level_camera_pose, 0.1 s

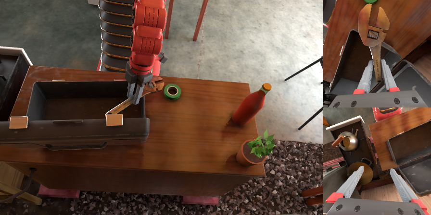R -506 498 425, 0 100 0, 91 0 -41, 80. L -35 690 425, -16 97 -16, 65 -2 -76, 24. Camera 849, 8 87 49, 100 -9 0
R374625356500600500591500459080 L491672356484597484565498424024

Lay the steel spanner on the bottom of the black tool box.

L472677356484598489550498414000
